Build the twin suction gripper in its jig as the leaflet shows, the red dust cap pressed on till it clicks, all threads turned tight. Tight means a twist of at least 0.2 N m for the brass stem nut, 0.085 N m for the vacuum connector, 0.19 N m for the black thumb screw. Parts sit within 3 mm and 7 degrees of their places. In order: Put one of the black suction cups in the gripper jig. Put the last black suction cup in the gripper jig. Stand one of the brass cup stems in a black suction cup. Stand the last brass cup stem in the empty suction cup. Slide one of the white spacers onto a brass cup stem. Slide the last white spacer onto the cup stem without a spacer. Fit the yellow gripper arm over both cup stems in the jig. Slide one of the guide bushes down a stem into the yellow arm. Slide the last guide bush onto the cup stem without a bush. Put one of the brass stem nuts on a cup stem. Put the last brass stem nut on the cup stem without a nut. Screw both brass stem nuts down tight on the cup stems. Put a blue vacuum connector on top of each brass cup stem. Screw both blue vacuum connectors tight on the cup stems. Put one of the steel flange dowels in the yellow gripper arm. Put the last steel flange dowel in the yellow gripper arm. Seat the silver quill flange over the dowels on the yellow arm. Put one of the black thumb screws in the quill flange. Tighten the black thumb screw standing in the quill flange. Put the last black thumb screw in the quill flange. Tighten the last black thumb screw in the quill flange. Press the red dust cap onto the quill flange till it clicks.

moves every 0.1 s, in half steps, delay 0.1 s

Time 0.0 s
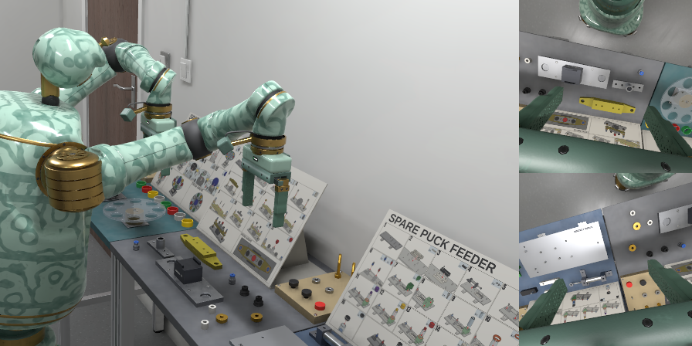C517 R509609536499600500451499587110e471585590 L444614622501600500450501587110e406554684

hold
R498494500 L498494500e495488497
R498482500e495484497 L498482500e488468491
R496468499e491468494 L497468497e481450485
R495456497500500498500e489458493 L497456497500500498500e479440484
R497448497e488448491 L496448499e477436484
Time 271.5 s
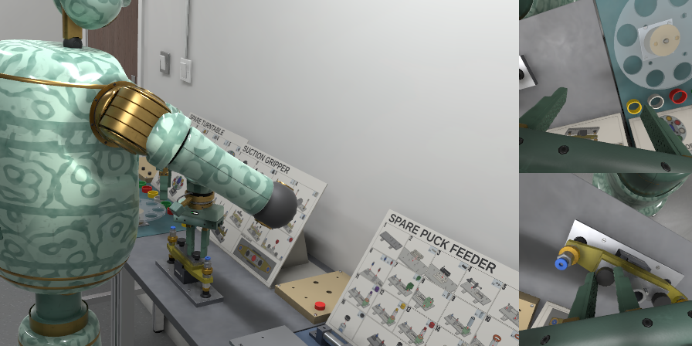C517 R475660596501600500410501543024e515602537 L443649676501600501495499600100e379562689

R500500500500618500500
R500500500500592500500
R500500500500544500500
hold
R500498500502502500500
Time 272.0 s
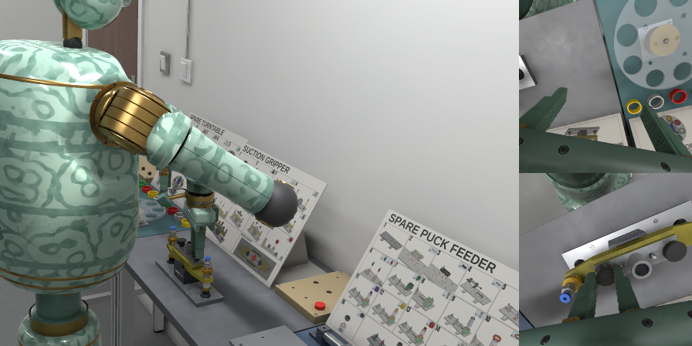C517 R475660596501600500464501593024e515602537 L443649676501600501495499600100e379562689

hold
hold
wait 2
R500498500500500500510
hold
R499500498
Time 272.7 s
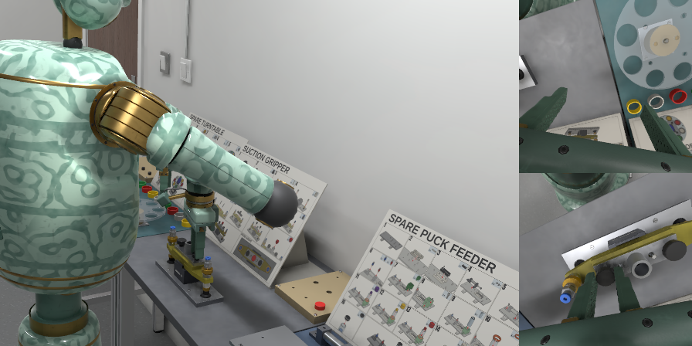C517 R475659596501600500464500593033e515602537 L443649676501600501495499600100e379562689

hold
R498500500500492500500
R500500500500450500500
R500500500500406500500e497506495
R500498498500386500500
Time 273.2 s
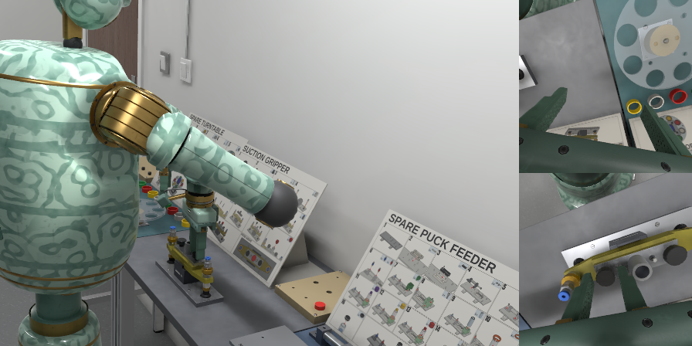C517 R475660596501600500450500587034e515602537 L443649676501600501495499600100e379562689

R498498500500382500500
R500498500500380500500
R500500500500382500500e497508497
R500500500500382498500
R498500500500382498500
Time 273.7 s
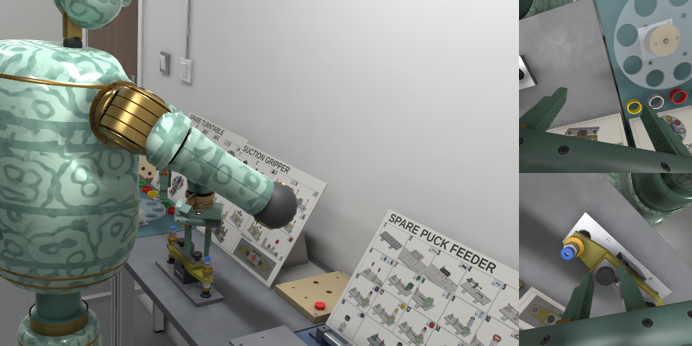C517 R475659596500600500400500496034e514603536 L443649676501600501495499600100e379562689

R498498500500382500500
R500500500500382500500e497506497
R500500500500382500500
R500500498500380500500
R500498500500382498500
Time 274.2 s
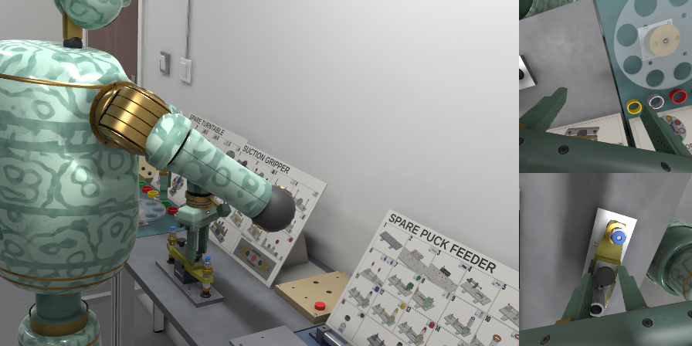C517 R475660596500600500459500409034e514604536 L443649676501600501495499600100e379562689

R500498500500382498500e497506497
R498500500500382500500
R499500498500382500500
R500500500500382500500
R500498500500382500500
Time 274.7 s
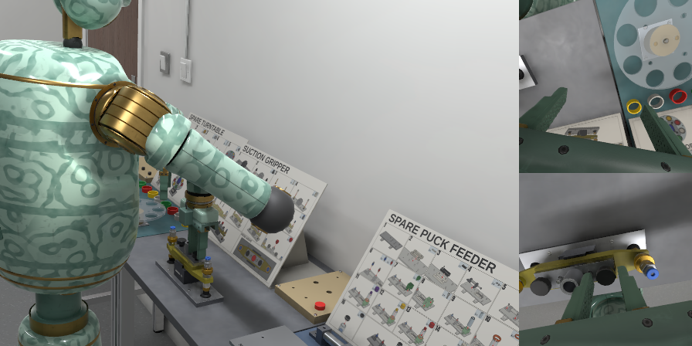C517 R475660596501600500564500423034e513604536 L443649676501600501495499600100e379562689

R500498500500382500500e497508495
R500500498502380500500
R499500498502380500500
R498500500500390500467
R500500500500432500500
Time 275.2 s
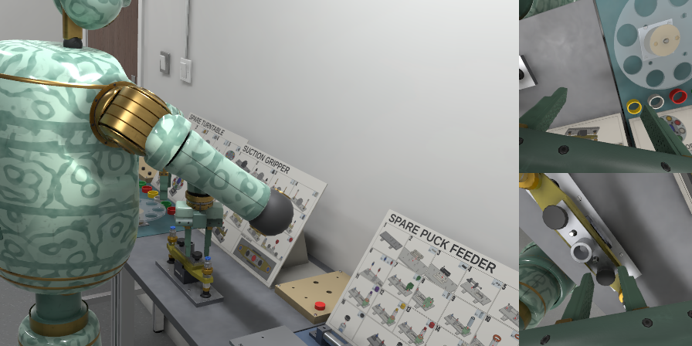C517 R475660596500600500597500523034e513605535 L443649676501600501495499600100e379563689

R500498500500474500500
hold
R500498500500508500500
R500500500500550500500
R500500500500594500500e498502500
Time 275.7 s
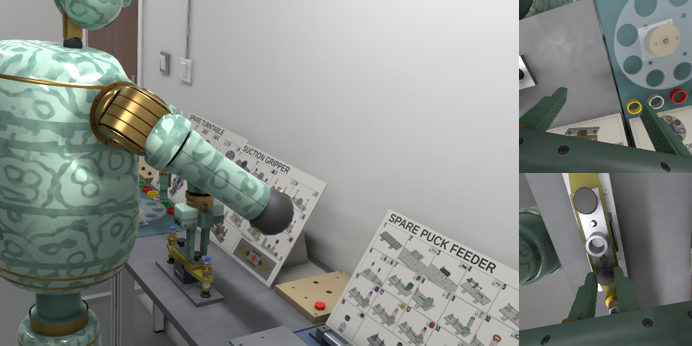C517 R475660596500600500587500550023e513605536 L443649676501600501495499600100e379562689

R500500500500616500500
R500500500500620500500
R500500500500618500500
R500500500500618500500e500500500
R500500500500618500500
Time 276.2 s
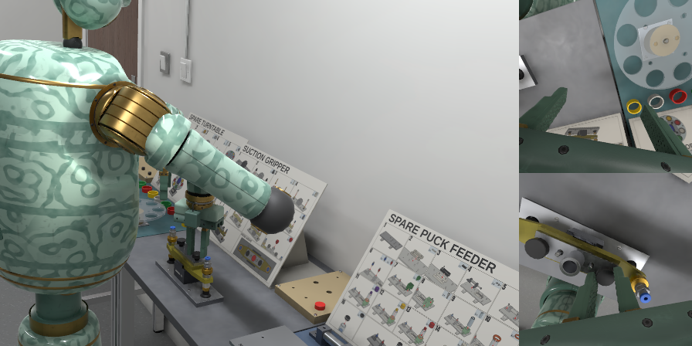C517 R475660596501600500583500444023e513605536 L443649676501600501495499600100e379562689

R500500500500618500500
R500500500500618500500
R500500500500620500500e500500500
R500500500500618500500
R498500500500618500500
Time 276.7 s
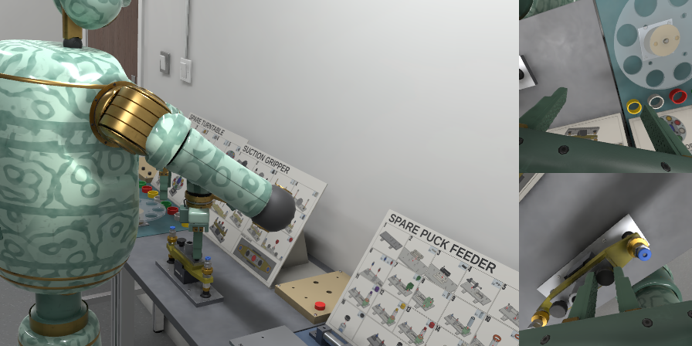C517 R475660596501600500498500400023e514604536 L443649676501600501495499600100e379562689

R498500500500620500500
R499500498501618502500e500502498
R499500498502618500500
R500500500500620500500
R500500500500618502500
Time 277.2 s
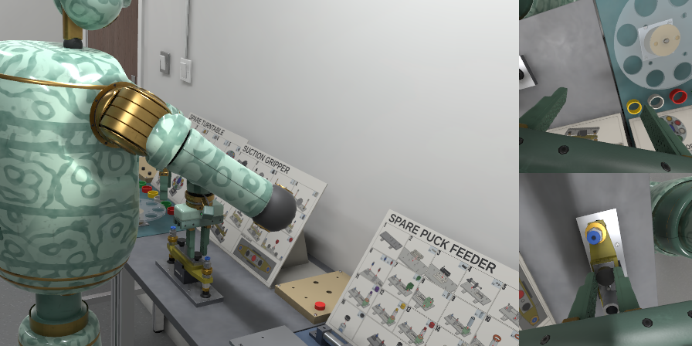C517 R475660596501600501410501457023e514603536 L443649676501600501495499600100e379563689

R500500500500618500500e498500500
R500500500500618500500
R500500500500620500500
R500500500500620500500
R500500500500610500500e500502498
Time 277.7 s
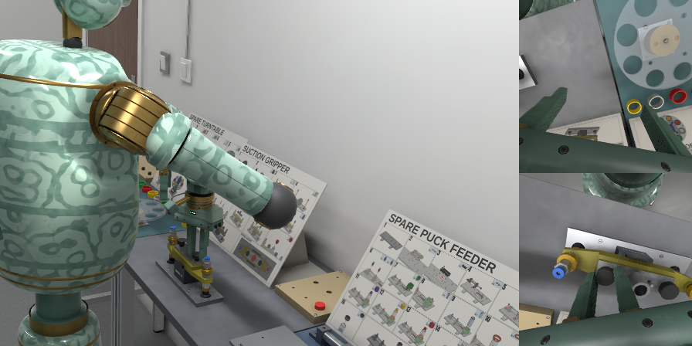C517 R475660596501600500422501562023e514602537 L443649676501600501495499600100e379562689

R500500500500570500500
hold
hold
hold
R498500500500500500510
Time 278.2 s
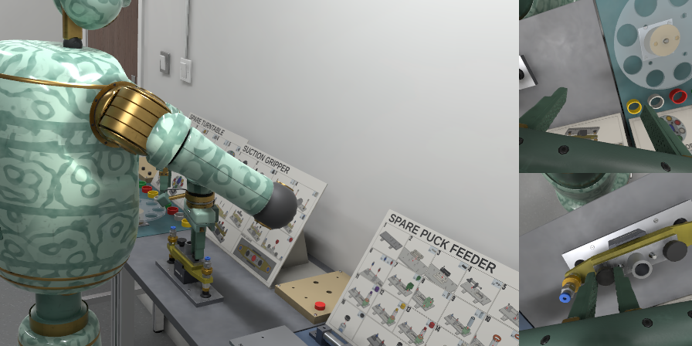C517 R475660596501600500464500593023e515602537 L443649676501600501495499600100e379563689

hold
hold
R500498500
R500498500500474500500
R500498500502430500500
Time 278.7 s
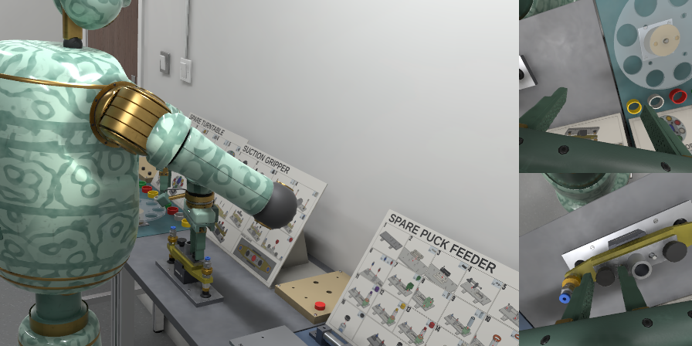C517 R475660596501600500457501590033e515602537 L443649676501600501495499600100e379562689

R500498500500398500500
R500498498500388498500
R500498500500388500500e497506497
R498498500500388500500
R498500500500386500500
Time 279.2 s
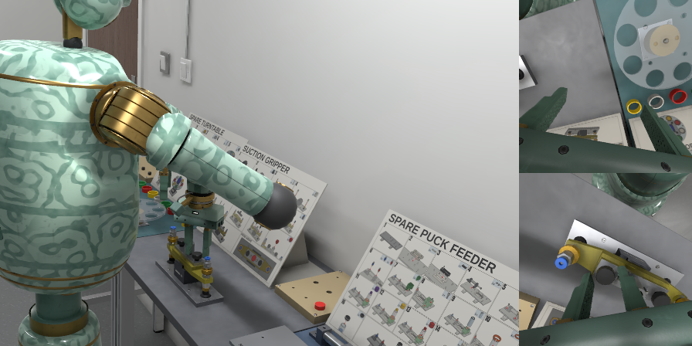C517 R475659596501600500401501512033e514603536 L443649676501600501495499600100e379562689

R500500500500386498500
R500500500500388498500
R499500498500386500500e497506497
R499500498500388500500
R500498500500388500500
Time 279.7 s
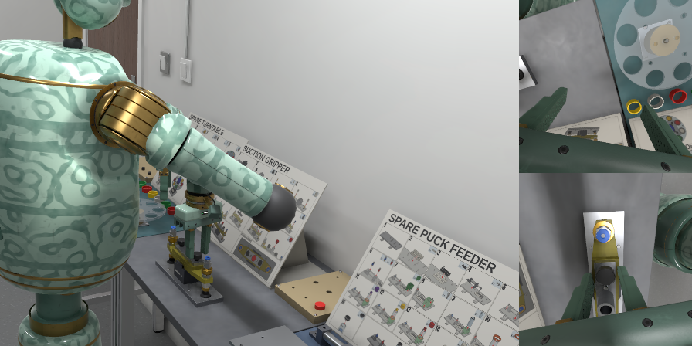C517 R475660596500600500433501426033e514603536 L443649676501600501495499600100e379562689

R500498500500388498500e498504500
R500500500500386498500
R500500500500386500500
R500498500500388500500e497504497
R500498500500386500500
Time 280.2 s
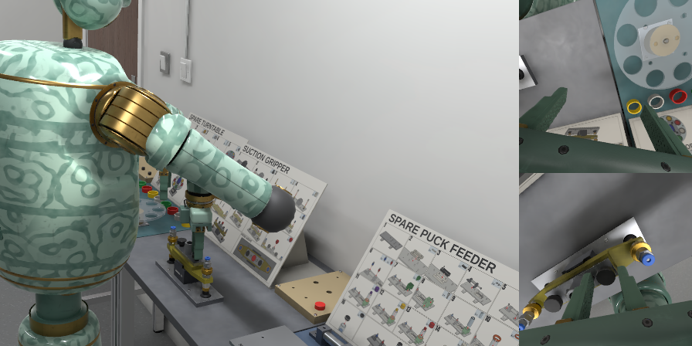C517 R475659596500600500532500405033e514604536 L443649676501600501495499600100e379563689

R498500500500388500500
R500500500500388498500
R500500498500386498500e497506497
R500500498500386500500
R498500500500388500500
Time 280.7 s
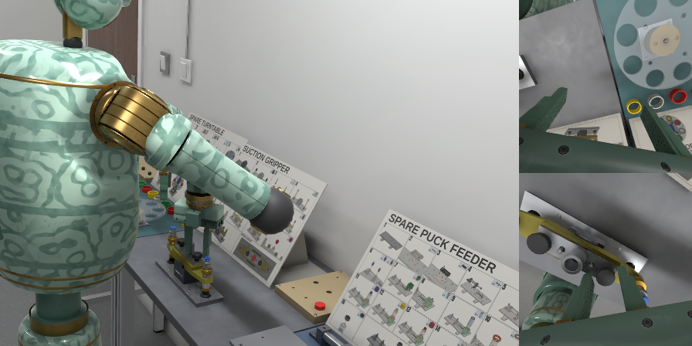C517 R475660596501600500598499481033e513605536 L443649676501600501495499600100e379562689

R500498500500412500467
R500498500500456500500
hold
hold
hold
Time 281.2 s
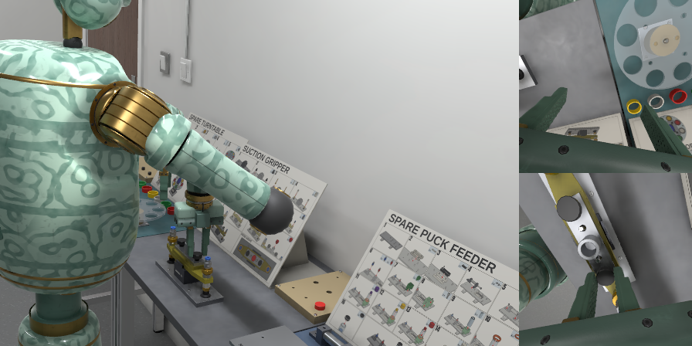C517 R475659596501600500595499532024e513605536 L443649676501600501495499600100e379562689

hold
R498500500500536500500
R498500500502570500500e499504498
R498502500502582500500
R500502500500582502500
R500502500500582502500
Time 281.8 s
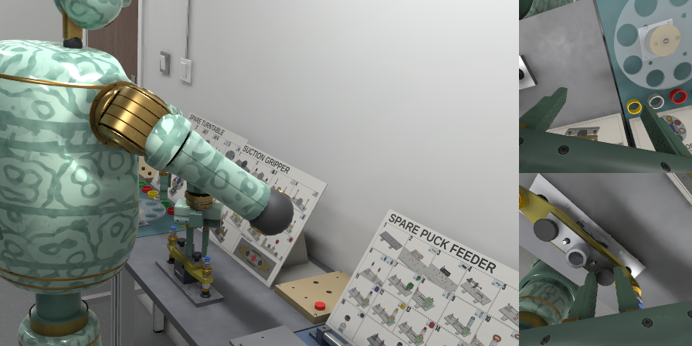C517 R475659596501600501599499484024e513605535 L443649676501600501495499600100e379563689

R498502500500584500500
R498502500500582500500e499504498
R498502500500582500500
R498502500500582500500
R498502500500584500500
